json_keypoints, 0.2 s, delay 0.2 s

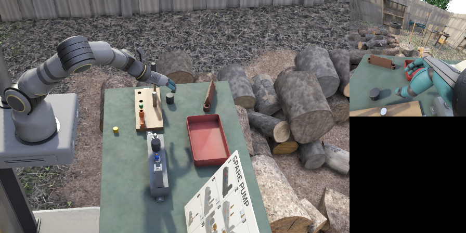R 505 202 151, 25 43 -87, 86 -51 0, 48, tips 13 9 105, 20 70 106, 6 70 106. Base. Camera 453 -1074 1194, 5 73 -68, 100 -8 -1
{"arm": {"points": [474.9, 150.8, 255.0, 475.9, 219.7, 151.0, 534.6, 184.6, 150.8], "thumb": [12.5, 8.9, 104.6], "index": [20.3, 69.5, 105.6], "middle": [5.7, 70.1, 105.6]}, "base": [0.0, 0.0, 0.000]}

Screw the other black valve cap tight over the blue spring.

{"arm": {"points": [512.2, 202.9, 238.8, 480.3, 244.8, 125.6, 549.0, 239.9, 125.4], "thumb": [12.7, 8.9, 104.6], "index": [20.3, 69.7, 105.6], "middle": [5.8, 70.4, 105.8]}, "base": [-0.1, -0.1, 0.000]}
